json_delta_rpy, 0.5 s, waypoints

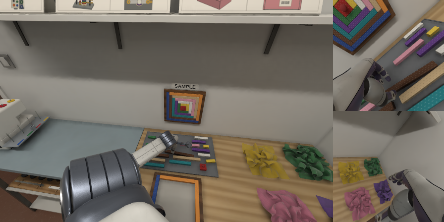R 595 35 522, 0 0 -100, 100 0 0, 96, tips 15 -12 123, 21 106 124, 4 106 125, -13 107 122, -28 104 102. L 429 541 46, 4 3 -100, -70 -71 -5, 12, tips 15 -27 124, 15 -66 125, 6 -43 75, -10 -40 66, -22 -39 59. Base. Camera 96 75 739, 42 70 -58, 86 -52 0

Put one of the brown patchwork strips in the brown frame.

{"right": {"position": {"x": -0.1, "y": -0.2, "z": 0.0}}, "left": {"position": {"x": 5.1, "y": -6.3, "z": -10.4}, "rotation": {"roll": 0.3, "pitch": 0.4, "yaw": 0.0}, "thumb": {"thumb_x": -0.3, "thumb_y": 0.1, "thumb_z": 0.0}, "index": {"index_x": -0.2, "index_y": -0.5, "index_z": 0.0}, "middle": {"middle_x": -0.1, "middle_y": 0.1, "middle_z": 0.0}, "ring": {"ring_x": -0.1, "ring_y": -0.2, "ring_z": -0.1}, "little": {"little_x": 0.5, "little_y": -0.1, "little_z": -0.4}}}
